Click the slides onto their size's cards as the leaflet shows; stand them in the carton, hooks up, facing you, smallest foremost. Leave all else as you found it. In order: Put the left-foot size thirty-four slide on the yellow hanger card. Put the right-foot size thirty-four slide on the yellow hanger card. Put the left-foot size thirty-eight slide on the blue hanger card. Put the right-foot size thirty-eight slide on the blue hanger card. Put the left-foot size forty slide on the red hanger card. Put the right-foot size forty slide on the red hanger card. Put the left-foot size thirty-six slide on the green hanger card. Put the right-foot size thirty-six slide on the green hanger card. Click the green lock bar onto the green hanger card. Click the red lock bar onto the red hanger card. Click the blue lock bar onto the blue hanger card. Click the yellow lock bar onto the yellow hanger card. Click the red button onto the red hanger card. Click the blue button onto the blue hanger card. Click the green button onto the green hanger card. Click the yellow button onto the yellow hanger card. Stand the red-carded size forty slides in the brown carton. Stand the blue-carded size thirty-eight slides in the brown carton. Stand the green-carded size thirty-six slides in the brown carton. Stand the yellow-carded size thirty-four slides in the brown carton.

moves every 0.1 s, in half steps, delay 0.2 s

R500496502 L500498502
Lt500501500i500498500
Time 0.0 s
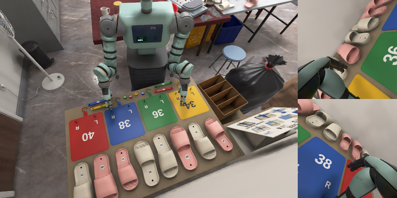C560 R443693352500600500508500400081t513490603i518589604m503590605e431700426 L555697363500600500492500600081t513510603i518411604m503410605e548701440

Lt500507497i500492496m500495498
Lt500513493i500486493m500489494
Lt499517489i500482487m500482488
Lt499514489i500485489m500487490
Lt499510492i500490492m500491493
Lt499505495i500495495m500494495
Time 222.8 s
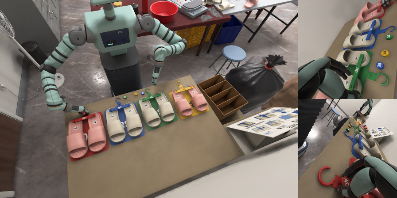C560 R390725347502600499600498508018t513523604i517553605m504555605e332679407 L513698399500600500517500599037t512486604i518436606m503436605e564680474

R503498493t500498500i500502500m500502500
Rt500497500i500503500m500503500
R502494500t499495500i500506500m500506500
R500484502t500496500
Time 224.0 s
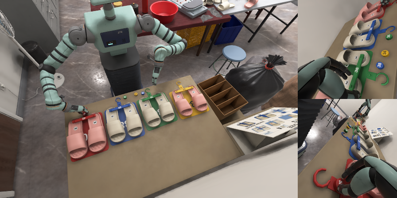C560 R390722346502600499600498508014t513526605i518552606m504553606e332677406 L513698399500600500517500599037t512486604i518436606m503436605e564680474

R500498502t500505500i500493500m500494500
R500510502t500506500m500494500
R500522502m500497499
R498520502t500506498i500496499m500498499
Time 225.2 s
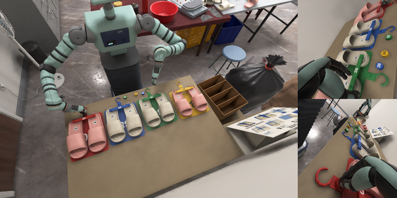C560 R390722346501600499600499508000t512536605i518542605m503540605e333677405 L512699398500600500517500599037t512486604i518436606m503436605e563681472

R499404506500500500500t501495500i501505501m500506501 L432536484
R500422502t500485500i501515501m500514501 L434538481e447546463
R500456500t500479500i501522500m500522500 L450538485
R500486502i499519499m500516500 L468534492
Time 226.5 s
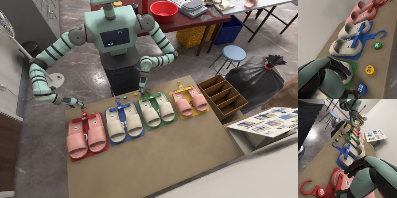C560 R390698346502600499600498508040t512513604i517566605m503566606e328663403 L490715391500600500517500599038t512486604i518436606m503436605e548695460

L503546504
L501530504t500494500i500506500m500505500
L500512502
L500502502i500506500m500505500
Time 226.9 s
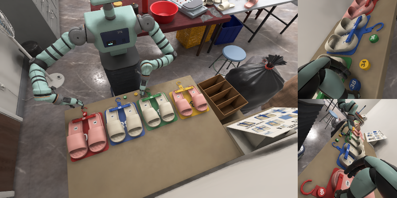C560 R390698346502600499600498508040t512513604i517566605m503566606e328663403 L491725391500600500517500599038t512486604i518436606m503436605e547699465

Lt500496500i500507500m500505500
Lt500496500m500505500
Lt500496500i500507500m500505500
Lt500496500i500508499m500505500
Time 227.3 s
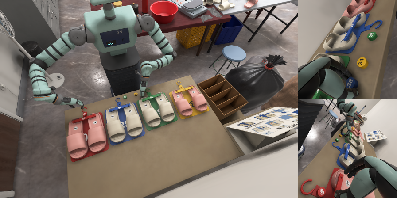C560 R390698346502600499600498508040t512513604i517566605m503566606e328663403 L491726391500600500517500599026t512480604i518441606m503441605e546699466

Lt501500500i500504499m500501500
Lt501495499i500505498m500501499
Lt501490498i500506498m501501499
Lt501487497i500508498m501503499
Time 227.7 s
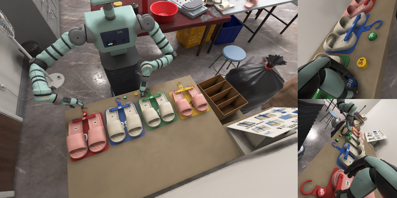C560 R390698346502600499600498508040t512513604i517566605m503566606e328664403 L491726391500600500517500599021t512479605i518445606m503446606e546699466

L500482500
L498450500t501488497i499508498m500504499
L482432493498510500500t500492498i499506498m500503499
R500496502 L460436479498522500500i499507498
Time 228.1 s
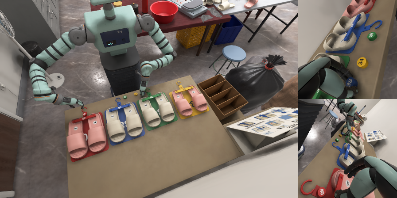C560 R390698346502600499600498508040t512513604i517566605m503566606e328664403 L491725391500600500517500599019t513477604i518446606m504445605e546699465

L441454468500532500500
L432478463500536500500t501492498i500506498
L430492462498538502500t501491498
L430496462496538503500t501490498i499507498m500503499
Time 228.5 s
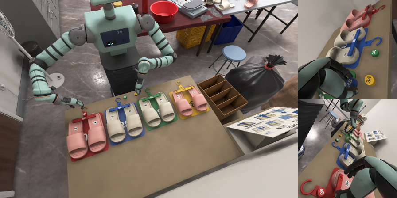C560 R390698346502600499600498508040t512513604i517566605m503566606e328663403 L483713387500600499531500595019t512478604i518446606m504446605e545694453

L430496464496538503500t501489497i499508498m500504499
L430498464498538500500t501488497
L430498462498536500500e445490453
L430496462496536503500
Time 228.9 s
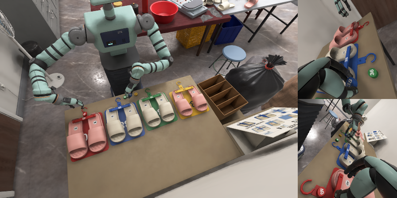C560 R390698346502600499600498508040t512513604i517566605m503566606e328663403 L467712378499600499557502582019t513477604i518446605m503446605e536692441

L437510467496534503500m500504498
L451534474498528500500
L469544483498518500500
L487540494
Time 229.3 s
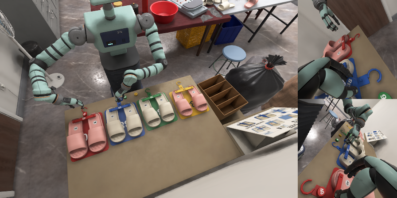C560 R390698346502600499600498508040t512513604i517566605m503566606e328663403 L452713369499600498577502564019t513477604i518446606m503446605e524689431

L500528502
L503510504t501491498i499507498m501503499
Lt501492498i500506498
L500498502
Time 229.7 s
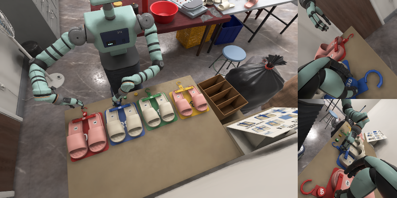C560 R390698346502600499600498508040t512513604i517566605m503566606e328663403 L448722366498600498582502557018t513477604i518446606m503446605e519691431

hold
hold
hold
L505496505
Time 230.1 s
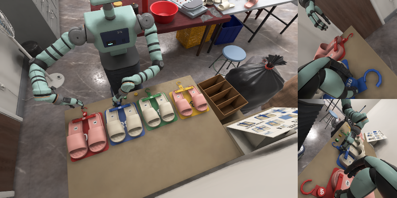C560 R390698346502600499600498508040t512513604i517566605m503566606e328663403 L448723366498600498582503557019t513478604i518446605m504446605e519691431

hold
hold
hold
L500500502
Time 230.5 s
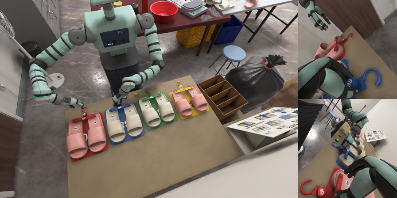C560 R390698346502600499600498508040t512513604i517566605m503566606e328663403 L448722367498600498582503557019t513478604i518446605m504446605e519691431

L498506502
L499508504
L501508504
L502504502
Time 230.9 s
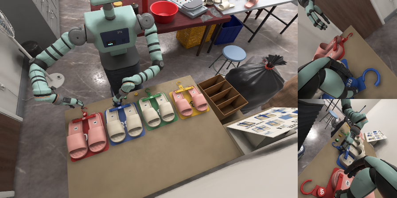C560 R390698346502600499600498508040t512513604i517566605m503566606e328663403 L448724367498600498582503557019t513478604i518446605m504446605e519692431

L502500502
hold
hold
L500498502t501495499i499503499m500501499
L500500502t500499500i500501500m500501500
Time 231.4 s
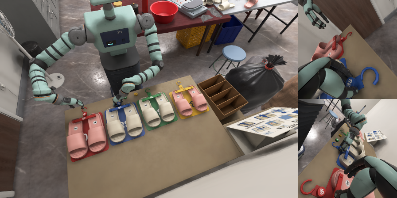C560 R390698346502600499600498508040t512513604i517566605m503566606e328663403 L448725367498600498582503557019t513478604i518446605m504446605e519692432

L502500502t500501500i500499500m500499500
L504498501t500502500i500498500m500498500
Lt500502500i500498500m500497500
L502494502t500503500i500497500m500497500
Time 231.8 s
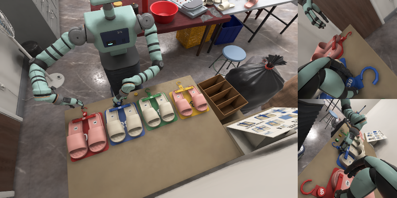C560 R390698346502600499600498508040t512513604i517566605m503566606e328663403 L448725367498600498582503557022t513479605i519445606m504445605e519692432

L501484504t500504500i500494500m500495500
L501474504t500495500i499504500m500503500
L500478502t500493500i499506500m500505500
L500486502t500493500i499506500m500505500
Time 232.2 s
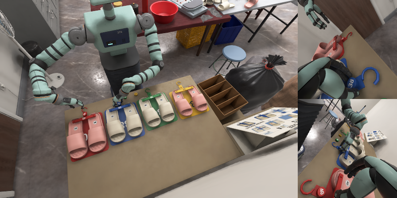C560 R390698346502600499600498508040t512513604i517566605m503566606e328663403 L448724367498600498582503557029t513482605i518441606m504441605e519692432

Lt500494500i500507500m500505500
Lt500495500i500506500m500505500
Lt500495500i500507500
Lt500495500i500507500m500505500
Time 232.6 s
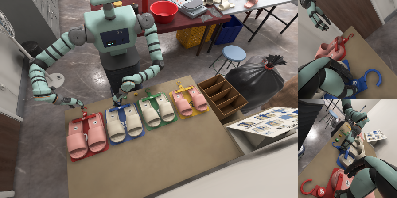C560 R390698346502600499600498508040t512513604i517566605m503566606e328663403 L448722367498600498582503557014t513474605i518449606m504447605e520691431

Lt500495500i500507499m500505500
L500500502t500495500i500505499m500505500
L502512502t500494500m500505500
L503522504t500498499i500502499m500501499
